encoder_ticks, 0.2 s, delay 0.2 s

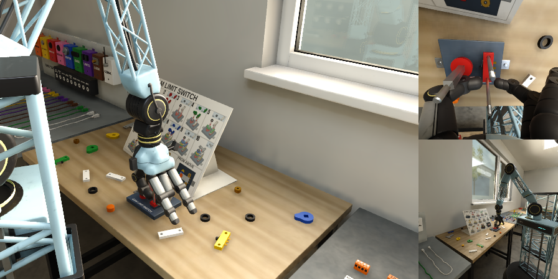R joints 57 29 -9 140 6 12 87, 225 -376 39, -5 -2 -100, -92 -39 5, 21, tips 0 -23 158, 30 124 158, 0 21 160, -30 122 159. Torso joints 550. Camera -610 -166 636, 83 -37 -43, -39 -92 3
2691,2375,1950,3641,2118,2180,3035,21,0,-23,158,30,124,158,0,21,160,-30,122,159,550

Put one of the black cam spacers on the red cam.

2667,2271,1925,3640,2071,2284,3077,21,0,-23,158,30,125,157,0,21,160,-30,124,157,550
